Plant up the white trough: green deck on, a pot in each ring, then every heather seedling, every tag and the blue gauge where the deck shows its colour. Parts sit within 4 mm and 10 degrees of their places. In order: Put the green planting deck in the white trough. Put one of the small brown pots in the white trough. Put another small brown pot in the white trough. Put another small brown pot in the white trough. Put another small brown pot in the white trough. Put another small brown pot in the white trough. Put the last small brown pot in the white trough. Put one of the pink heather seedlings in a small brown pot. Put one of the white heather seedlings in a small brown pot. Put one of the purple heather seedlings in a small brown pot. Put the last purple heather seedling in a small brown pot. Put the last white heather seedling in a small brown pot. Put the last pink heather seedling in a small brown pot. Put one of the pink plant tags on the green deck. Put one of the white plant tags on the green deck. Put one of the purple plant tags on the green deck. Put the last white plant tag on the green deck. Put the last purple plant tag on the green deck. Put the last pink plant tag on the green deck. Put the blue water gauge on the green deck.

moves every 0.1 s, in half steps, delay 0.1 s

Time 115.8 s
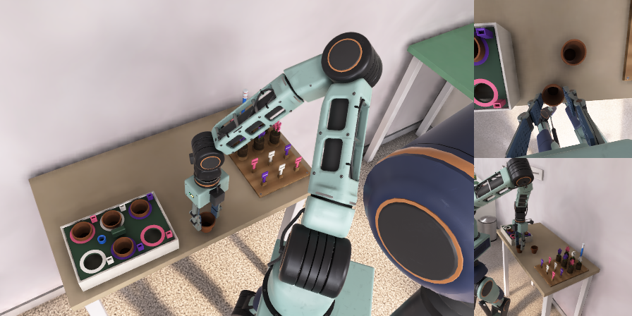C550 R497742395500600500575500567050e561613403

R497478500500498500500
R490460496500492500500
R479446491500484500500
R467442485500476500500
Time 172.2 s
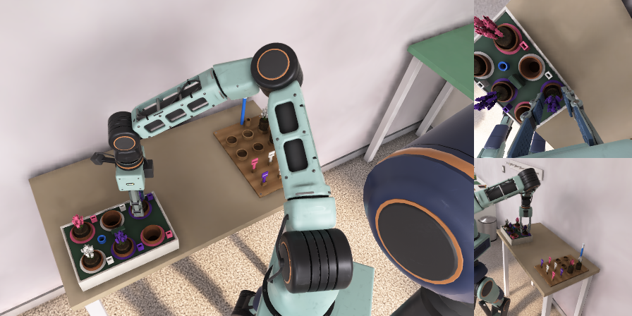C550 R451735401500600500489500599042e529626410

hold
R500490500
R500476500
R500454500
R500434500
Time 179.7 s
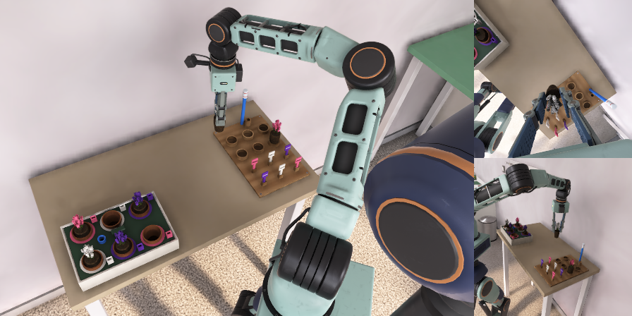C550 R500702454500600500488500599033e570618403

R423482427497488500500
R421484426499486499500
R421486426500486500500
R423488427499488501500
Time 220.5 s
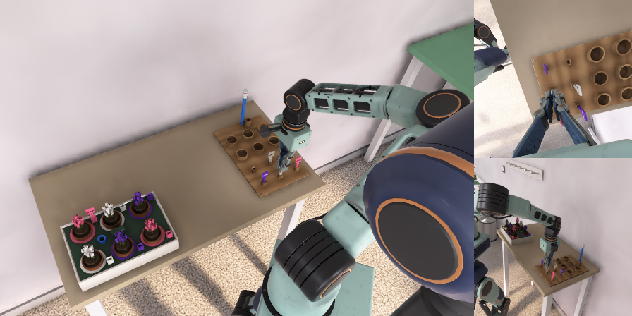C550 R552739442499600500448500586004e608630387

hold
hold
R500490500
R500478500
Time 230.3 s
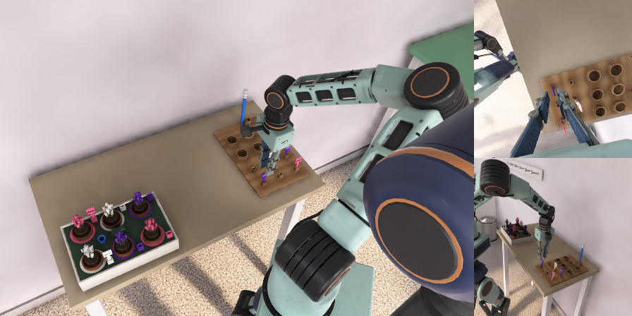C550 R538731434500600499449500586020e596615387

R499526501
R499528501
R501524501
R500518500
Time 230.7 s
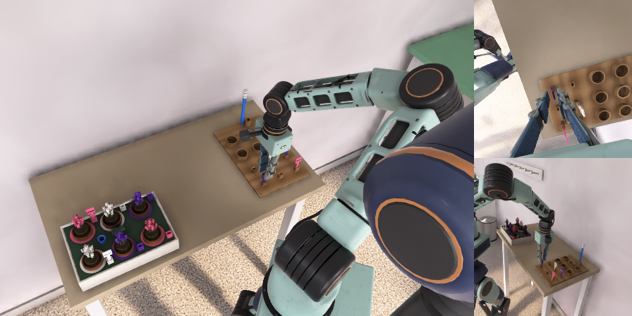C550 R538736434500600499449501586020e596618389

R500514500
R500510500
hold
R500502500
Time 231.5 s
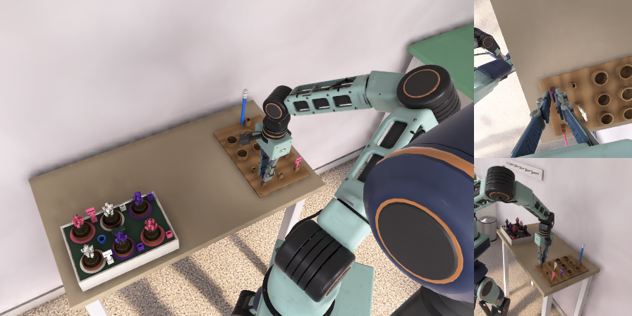C550 R538739434500600499448500586004e596620390

hold
hold
hold
hold
R500490500
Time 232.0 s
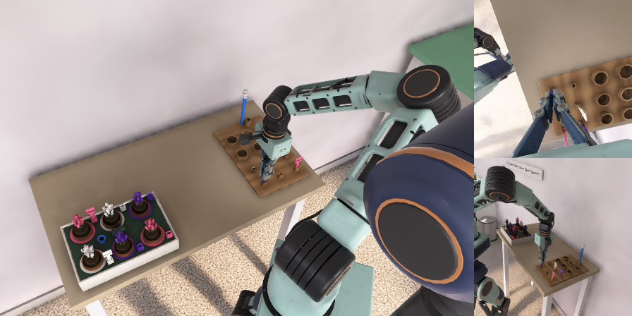C550 R538739434500600499448500586003e596620390

R500480500
R500464497
R497450497
R483436486
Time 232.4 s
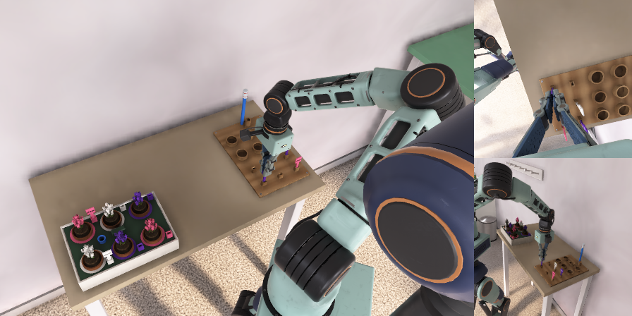C550 R538733434500600500448500586003e596617388

R465430476
R448432462500502500500
R436436451
R429446447
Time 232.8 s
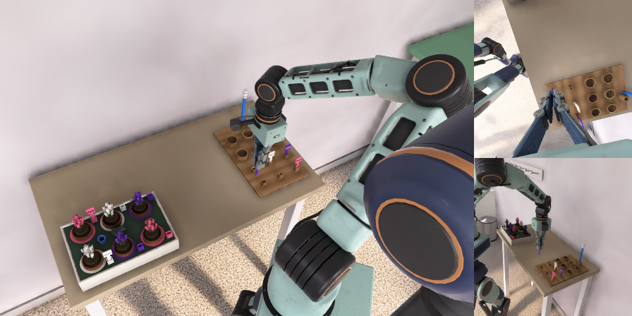C550 R530718427500600500449500586003e593608382

R426452444
R423456441
R422460440
R419466440
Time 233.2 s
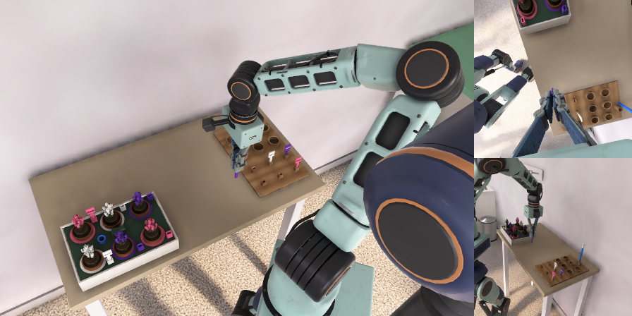C550 R513708415500600500449500586003e584600379

R419468440
R420472439499502501500
R420476439
R416480437
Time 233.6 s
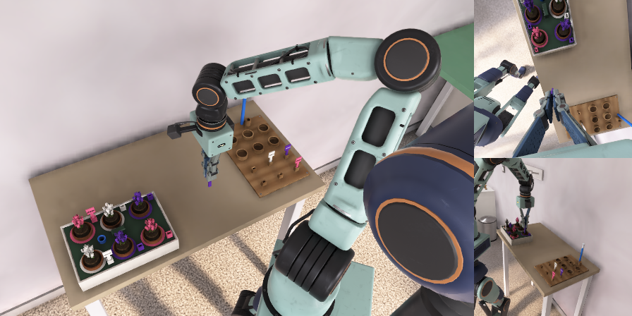C550 R496701401501600500450500586003e573594379

R418486439
R419492437
R417498436
R416506437
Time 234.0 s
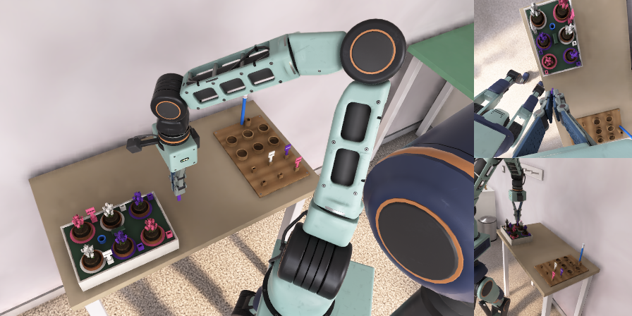C550 R478698388501600500450500586003e558590379

R418518439
R426534444
R438550452
R457560467500502503500
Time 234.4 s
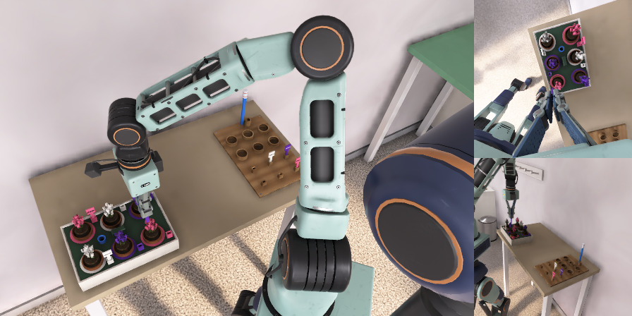C550 R459706374501600500450501587003e534593383

R475566482
R490562493499500501500
R499550499
R501534501
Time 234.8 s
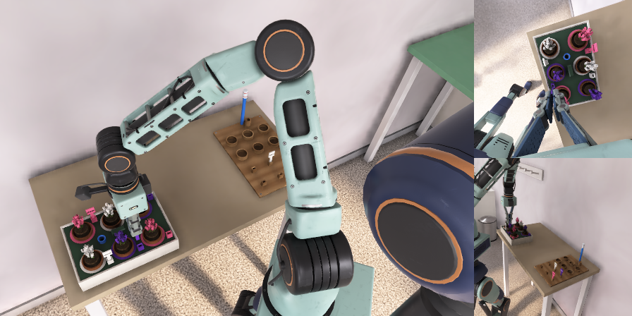C550 R456718372501600499451501587003e526597387

R500522500
R500510500
hold
hold
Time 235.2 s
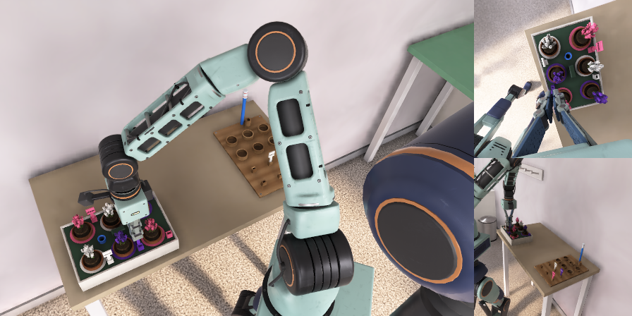C550 R456722371500600500450501587003e524599388

hold
hold
R500506500
R501512501501500501500
R501514501
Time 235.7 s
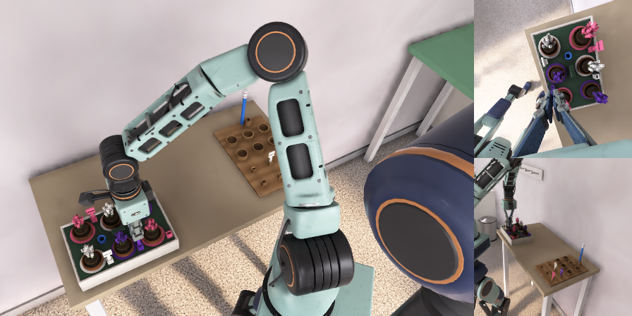C550 R456722372500600500450500587003e524600389

R500514500
R500514500
R501514499
R501516499
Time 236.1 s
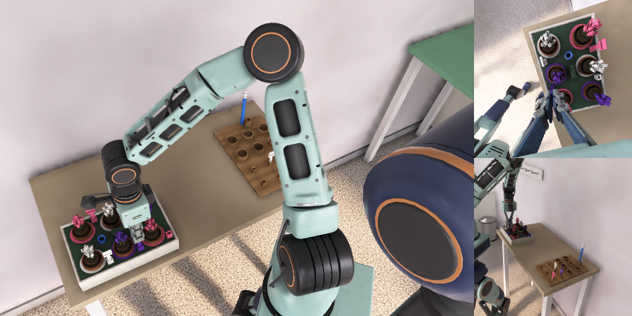C550 R456725372500600500450500587003e522601389

R500516500
R499512501
R500508500500500500510
R500504500500500500508
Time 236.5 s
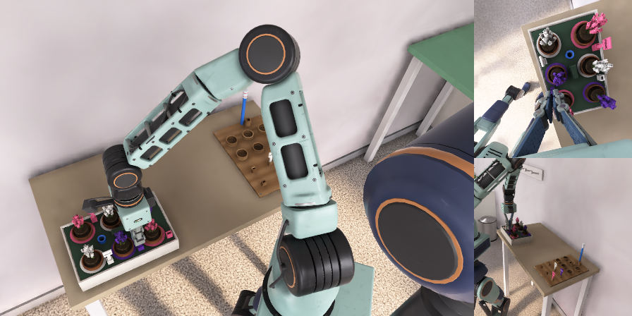C550 R456729372500600500450500587003e521602390

R500502500
hold
hold
hold
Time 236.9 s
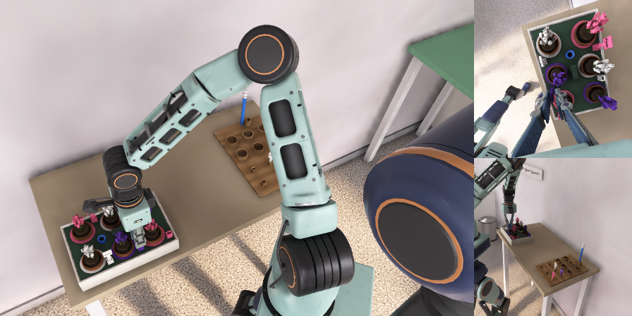C550 R456729372500600500450500587014e521602390

hold
hold
hold
hold
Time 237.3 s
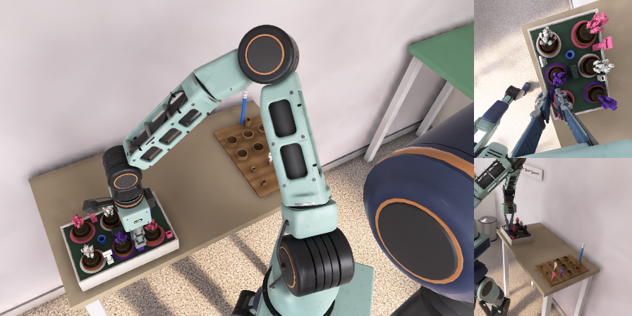C550 R456729372500600500450500587014e521602390

hold
R500490500
R500476500
R501458501
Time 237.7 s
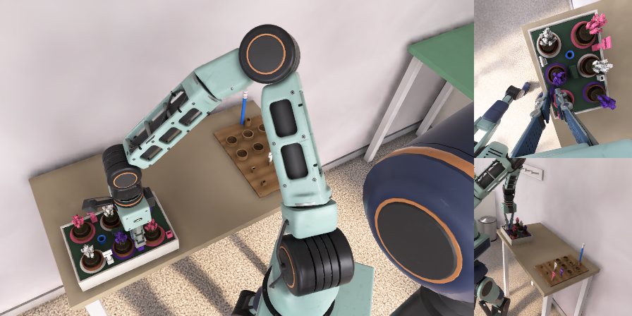C550 R456726372500600500450500587014e522601390

R504444504
R520438519
R536440534500500500506
R555452552
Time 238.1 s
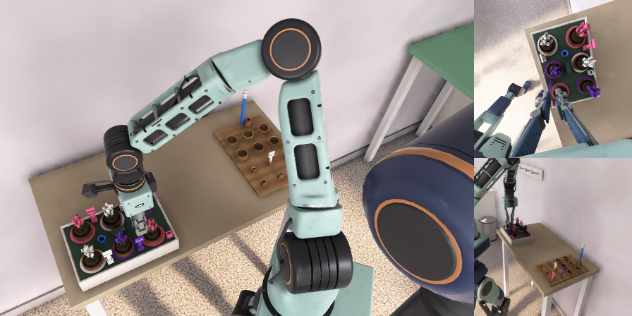C550 R459715375500600500450499587014e529597387

R568466564
R576478571499498499500
R577486573
R577492573
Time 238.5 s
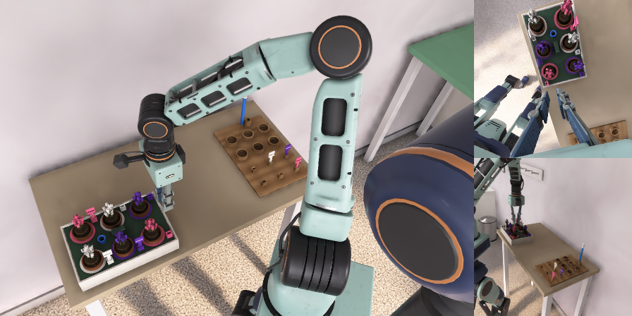C550 R476708390499600500450500586020e552593384

R577498573
R579504574
R577506573
R576508571
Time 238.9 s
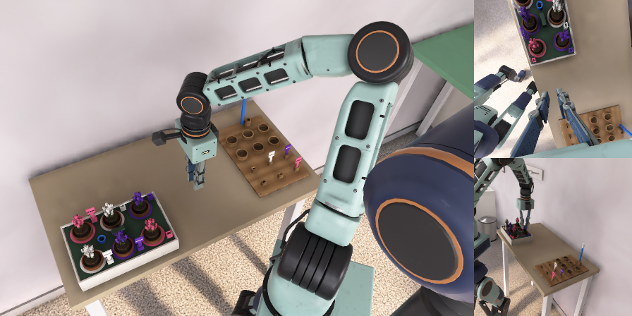C550 R491708404499600499450500586020e564595384

R576510574
R577514573
R579516574501498499500
R576518571
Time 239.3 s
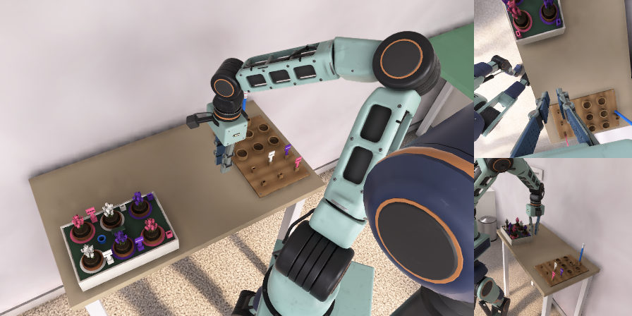C550 R510711422499600499449500586020e579601385

R577522573
R576524571
R576528571
R573532569
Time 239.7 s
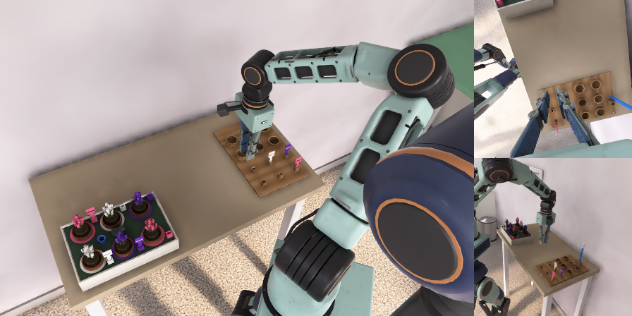C550 R525715436499600499449500586020e586606386

R570534566e520532516
R561536558501500499500e515532517
R549536547
R538536536
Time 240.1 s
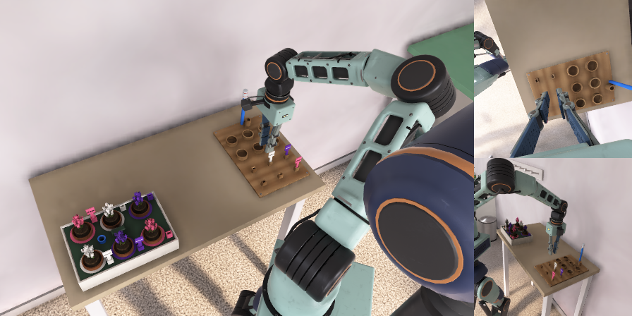C550 R539723449499600499449501586020e591614390

R528536526
R512528514
R503520506
R501510501
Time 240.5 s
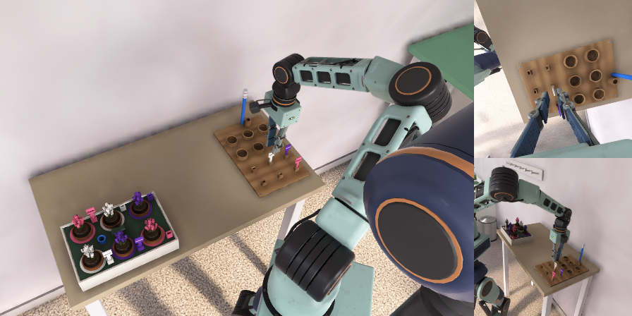C550 R544730454499600499448500586020e593621393

hold
hold
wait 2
R500508500
R500516500
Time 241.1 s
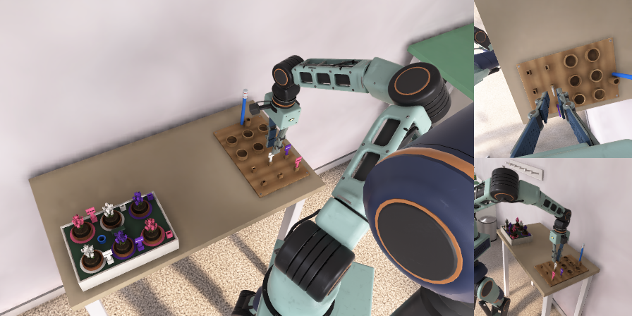C550 R544731454499600499449500586020e593621393

R500526500
R501528501501498499500
R500524500
R500520500
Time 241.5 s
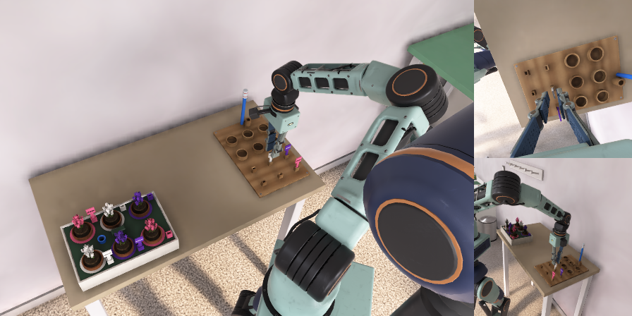C550 R544736454500600500448500585020e593623395

R500514500
R500508500
R501504499
hold
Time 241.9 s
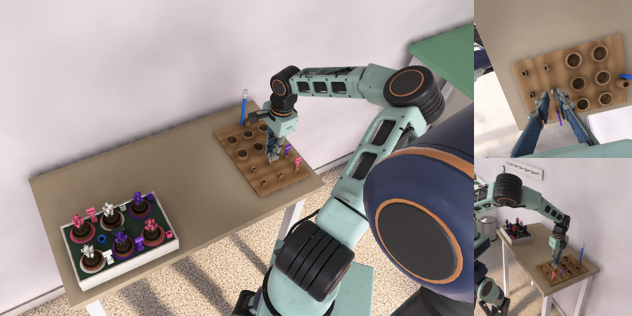C550 R544739454500600500448500585020e593625396

R500500500
R500500500500500500480
hold
R500500500
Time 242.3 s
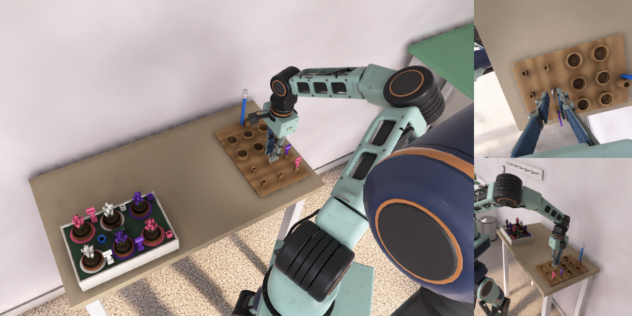C550 R544739454500600500448500585017e593625396

hold
hold
hold
hold
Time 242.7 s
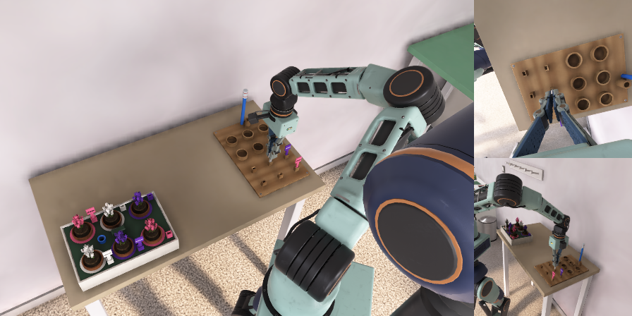C550 R544739454500600500448500585003e593625396

hold
R500490500
R500478500
R499462499
R494450497
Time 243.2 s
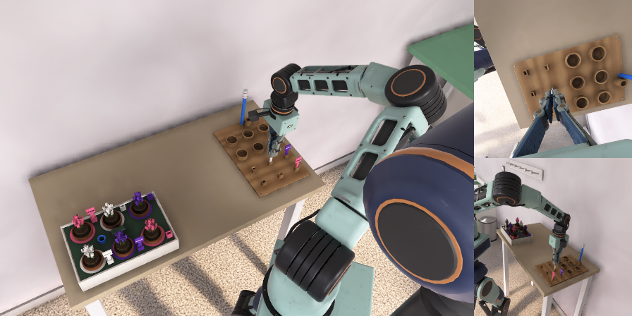C550 R544736454500600500448500585003e593624395

R480440489
R461432480
R441432469
R425436463
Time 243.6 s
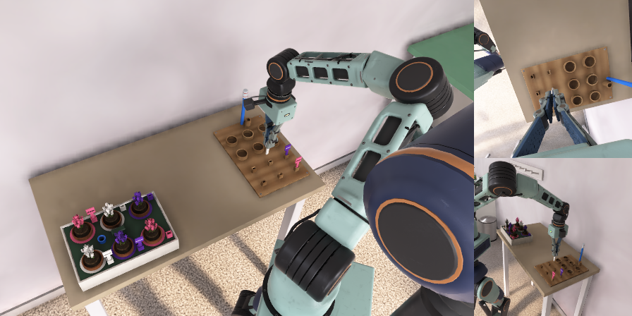C550 R536720450500600501448500585003e590614391

R418446459497502500500
R414450457
R412456456
R414460454
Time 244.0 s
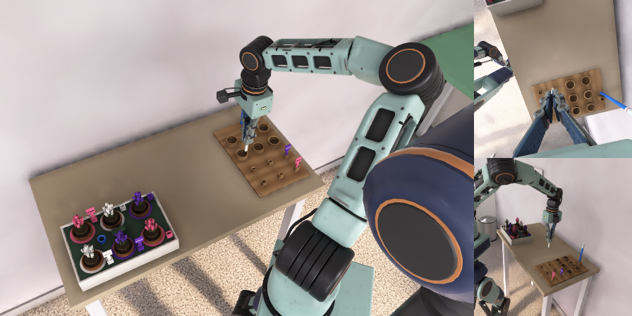C550 R521710442501600500449500586003e583608390

R409462453
R408466452
R409470453e445478500
R407474453499502501500
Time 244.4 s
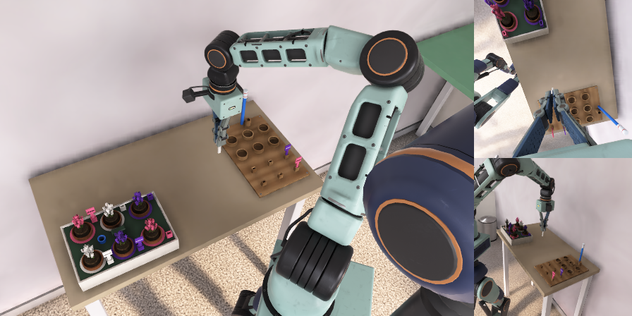C550 R501702432501600500449501586003e573603390

R408476455
R409480453
R407486450
R404490450
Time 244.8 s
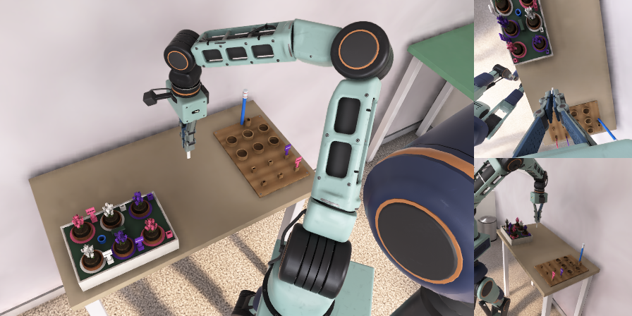C550 R480697421501600499449501586003e559600391

R405498452
R405504452
R405512452
R411522455501502501500
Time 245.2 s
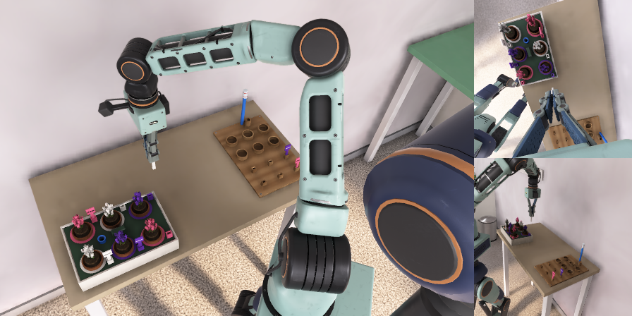C550 R459697411501600499449501586003e543601394

R420540457
R425556460
R448566473
R468570484
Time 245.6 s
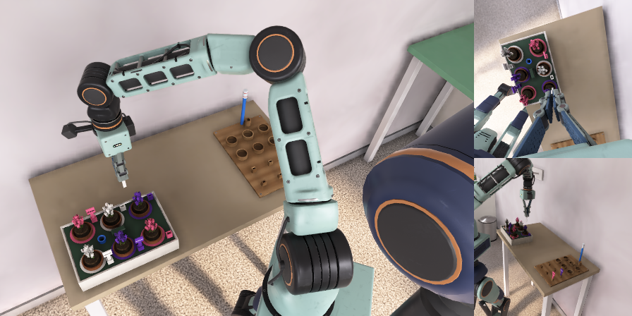C550 R442707402502600500450501587003e526607397

R487562493
R496552499
R500536500e492510506
R500524500e494504503
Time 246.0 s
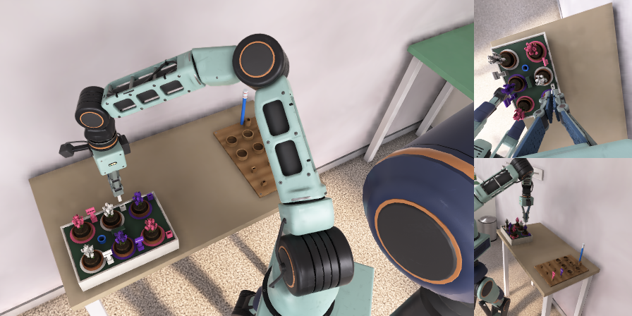C550 R439720400501600500450501587003e519614400

R500510500e497502500
hold
hold
hold
hold
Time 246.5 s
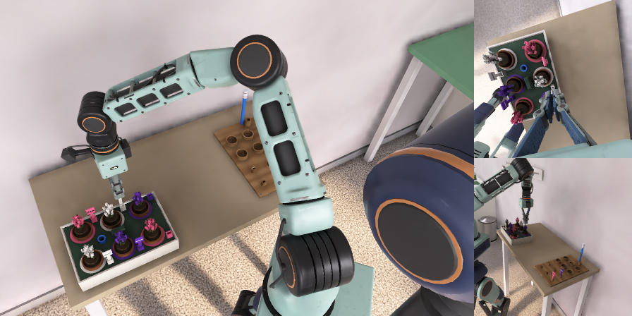C550 R439722400501600500450501587003e518615400

R501506501
R501512501
R501514501499500501500
R500514500
R500514500
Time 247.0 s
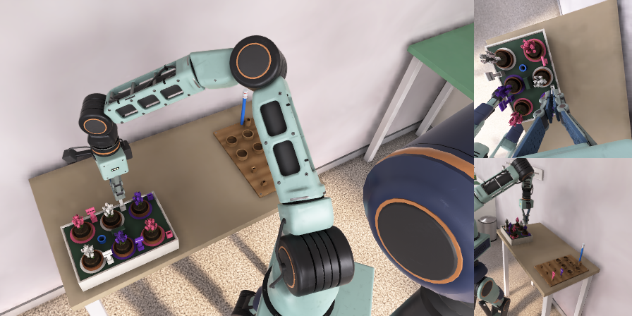C550 R440724401500600499450501587003e518616401

R500514500
R500514500
R500514500
R500512500
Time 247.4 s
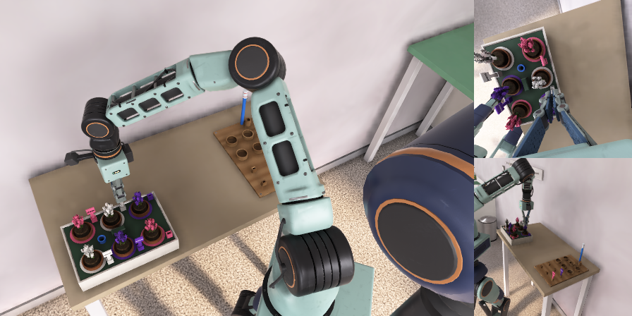C550 R440727401500600499450501587003e518617402

R500510500500500500510
R500506500500500500508
hold
hold
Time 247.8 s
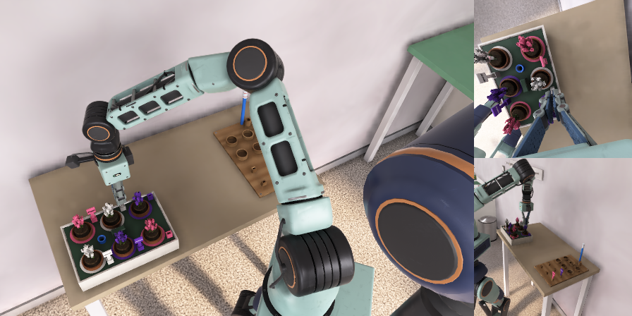C550 R440729401500600499450501587003e517618402

hold
hold
hold
hold
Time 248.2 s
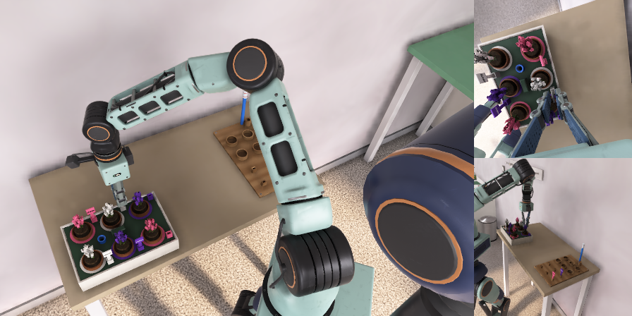C550 R440729401500600499450501587014e517618402

hold
hold
R500490500
R501476499
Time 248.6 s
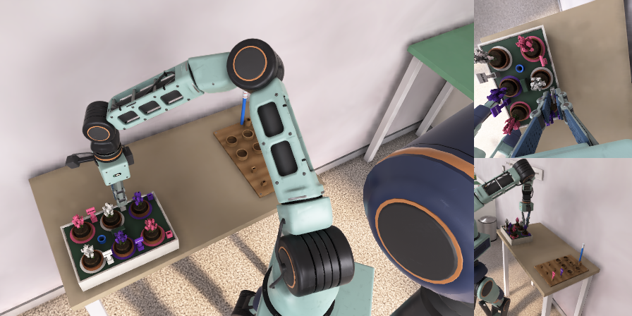C550 R440729401500600499450501587014e517618402

R503458500
R506444503
R523438513
R545440526500500500506
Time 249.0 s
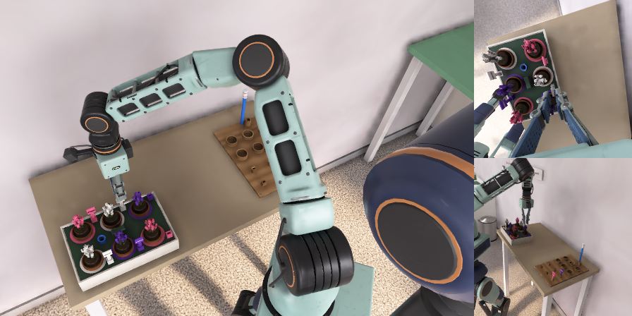C550 R440721401500600499450501587014e520614400

R569452535
R583464543
R592476548e577470488
R593484550
